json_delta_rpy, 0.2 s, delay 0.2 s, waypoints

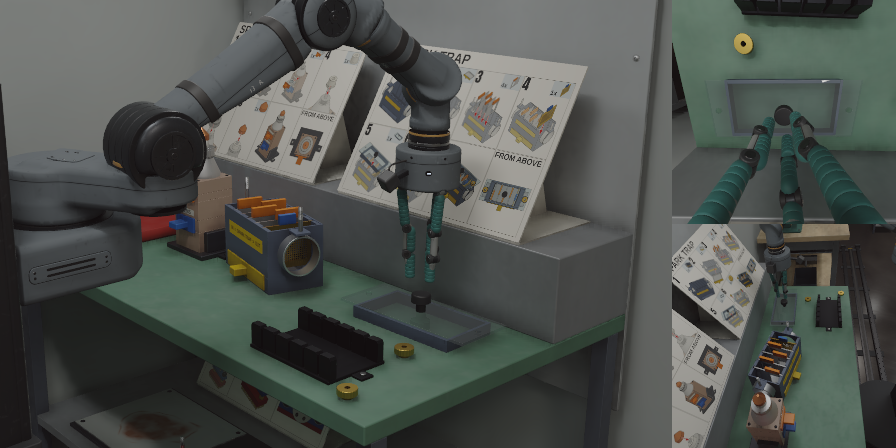R 578 -204 95, -1 1 -100, -69 73 1, 25. Camera -563 -1228 625, 65 70 -29, 73 -68 1

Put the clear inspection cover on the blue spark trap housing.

{"arm": {"position": {"x": -0.5, "y": 0.1, "z": -0.2}, "rotation": {"roll": -0.3, "pitch": -0.3, "yaw": 0.2}, "grip": 0.36}}
